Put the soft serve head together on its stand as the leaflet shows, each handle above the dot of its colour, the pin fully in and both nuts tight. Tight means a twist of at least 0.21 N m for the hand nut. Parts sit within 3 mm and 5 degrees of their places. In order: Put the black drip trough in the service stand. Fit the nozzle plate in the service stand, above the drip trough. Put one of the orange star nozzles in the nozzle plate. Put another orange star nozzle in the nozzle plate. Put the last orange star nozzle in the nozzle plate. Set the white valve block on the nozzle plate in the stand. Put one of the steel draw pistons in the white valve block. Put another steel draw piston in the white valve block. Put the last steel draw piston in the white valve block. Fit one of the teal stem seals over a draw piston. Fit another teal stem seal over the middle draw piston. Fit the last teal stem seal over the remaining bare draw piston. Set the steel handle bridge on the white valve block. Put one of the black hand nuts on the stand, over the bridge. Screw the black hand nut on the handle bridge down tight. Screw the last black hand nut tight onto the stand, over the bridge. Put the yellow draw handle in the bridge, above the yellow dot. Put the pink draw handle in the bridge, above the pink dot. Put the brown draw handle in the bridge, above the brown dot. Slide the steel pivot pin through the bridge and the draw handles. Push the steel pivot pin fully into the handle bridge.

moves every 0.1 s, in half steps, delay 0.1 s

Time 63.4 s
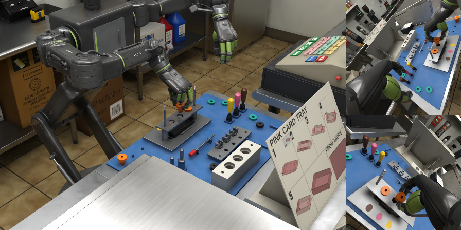C533 R506691569502600502589499454024t515525624i523564625m506563625r490543556l478542551e437633518 L545668619499600500471500596055t515488625i524418625m506418625r490460566l479461560e528641714

hold
R497498499500502500500
R497498499
hold
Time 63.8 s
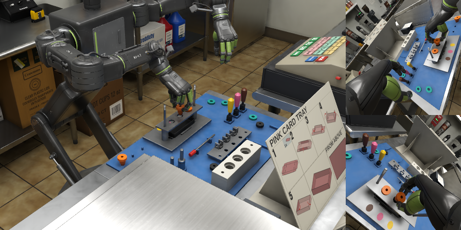C533 R506693569502600501589499454024t515525624i524564625m506563625r490543556l478542551e437635518 L545668619499600500471500596055t515488625i524418625m506418625r490460566l479461560e528641714

Rt500513497i499494498m500493497
R497502499t501522493i498490497m500489495r500500501l500500501
R497506497499500503500t502527491i498488496m500487494
R497508497t502528491i498487496m500486494r500501500e503498501
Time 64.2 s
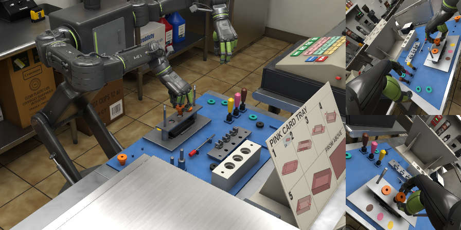C533 R506693569502600501589499453022t514526624i524564625m506562625r490543556l478542551e437635518 L545668619499600500471500596055t515488625i524418625m506418625r490460566l479461560e528641714

R496510499t503527491l501500500e503500501
R496510501e503502501
R498508501
R498506501
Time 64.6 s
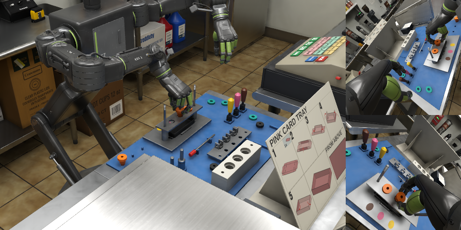C533 R505696569501600501589500453022t514526624i524564625m507562625r490543556l478542551e438635518 L545669619499600500471500596055t515488625i524418625m506418625r490460566l479461560e528641714

R497506499
R496504501
R494502502
R494500500
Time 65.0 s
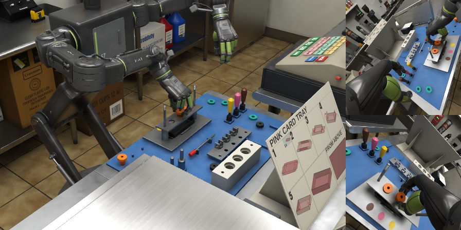C533 R505697569501600501588500453022t514526624i524564625m507563625r490543556l478542551e438636518 L545668619499600500471500596055t515488625i524418625m506418625r490460566l479461560e528642714

R496498495
R501498496
R504500499
R501500502
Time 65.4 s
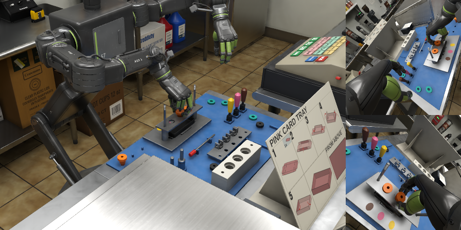C533 R506697568501600501589500454022t514526624i524563625m507562625r490543556l478542551e438636518 L545668619499600500471500596055t515488625i524418625m506418625r490460566l479461560e528642714

R499498504
R497500503t505527491l500500499
R496504499
R495506497
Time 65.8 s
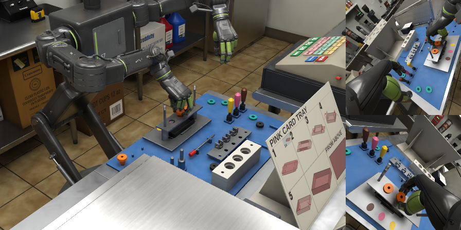C533 R506698569501600501588500453022t515526624i524564625m507562625r490543556l478542551e438637518 L545668619499600500471500596055t515488625i524418625m506418625r490460566l479461560e528642714

R497506499
R497504499
hold
hold
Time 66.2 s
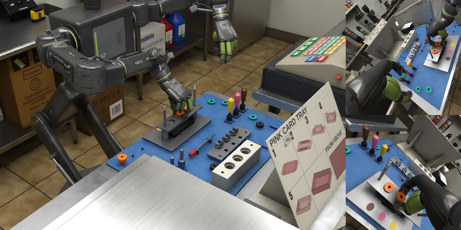C533 R506699568501600501589500453022t516526624i524564625m507562625r490543556l478542551e438638518 L545668619499600500471500596055t515488625i524418625m506418625r490460566l479461560e528642714

hold
Rt501514496i499493498m499493497
Rt499500500i500499500m500499500
Rt500498500i500502500m500502500
Rt500497500i500504500m501504500
Rt500492500i500511500m500513500r500499502l500499501
Rm500512500r500498506l501497503
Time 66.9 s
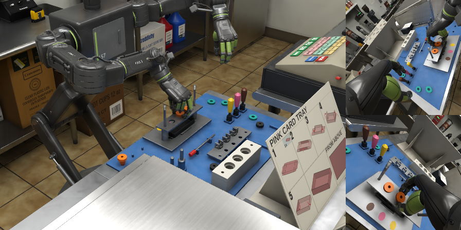C533 R506699568501600501588500453027t515523624i524566625m507564625r490543556l478542551e438638518 L545668619499600500471500596055t515488625i524418625m506418625r490460566l479461560e528642714

Rt500497500m500508500r500499504l500499504
Rm500502500r500497504l500499503
R498490501t500499500i499502500m500502500r500498504l500499505
R498476501t500499500r500499504
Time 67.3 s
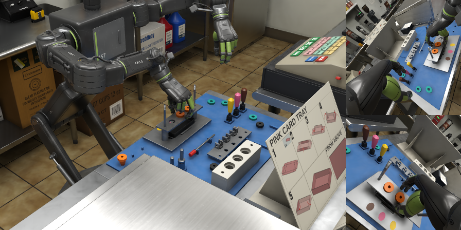C533 R506699568501600501588500453043t515517624i524575625m507576625r490541561l478540554e438638518 L545668619499600500471500596055t515488625i524418625m506418625r490460566l479461560e528642714

R496456499r500500502l501500504
R492434496r500500502
R483422484500498500500r500500501e472452492
R468416472
